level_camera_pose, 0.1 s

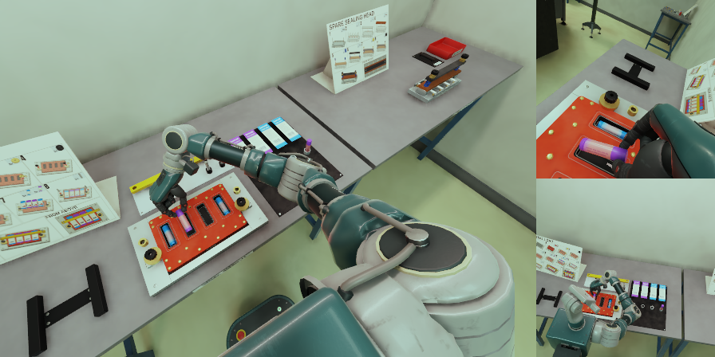R -266 575 267, 16 96 -23, -81 0 -58, 5, tips 15 32 124, 16 60 126, 7 45 62, -10 43 55, -22 42 51. Base. Head -30 56. Camera 1540, 0 83 56, 100 0 0
R434644317516596477419500442005t500500500i500500500m500500500r500500500l500500500 B500500500 E500500

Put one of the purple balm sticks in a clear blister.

R434644317516596478419500442000t502514495i502486495r500499500 E501499
